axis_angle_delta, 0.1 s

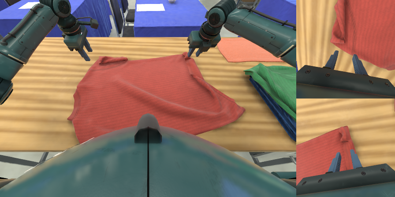R 612 -219 881, 38 4 -93, 8 -100 0, 30. L 597 280 890, 23 -1 -97, -97 0 -23, 45. Base. Head 0 54. Camera 102 0 1216, 59 0 -81, 0 -100 0

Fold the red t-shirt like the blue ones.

right position: 2.5 2.8 -0.6; rotation: -0.11 -0.44 0.89 5.0; gripper: 2.8
left position: 1.4 -1.8 -0.8; rotation: -0.28 0.96 0.04 1.0
base: 0.0 0.0 0.0
head: 0.1 0.0
